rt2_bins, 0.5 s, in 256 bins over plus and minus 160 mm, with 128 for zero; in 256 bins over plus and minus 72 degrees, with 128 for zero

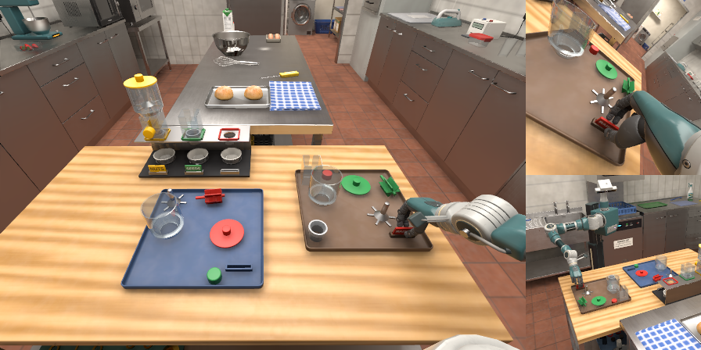R 280 -580 40, 7 -4 -100, 87 -49 8, 14, tips 15 32 125, 24 61 126, 6 61 126, -10 40 66, -22 39 60. Base. Head -30 41. Camera 123 -49 578, 65 -38 -66, -50 -86 0

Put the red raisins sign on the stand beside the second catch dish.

0 128 128 127 128 128 128 255 128 131 128 128 123 128 128 122 128 128 128 128 128 128 128 128 128 128 128 128
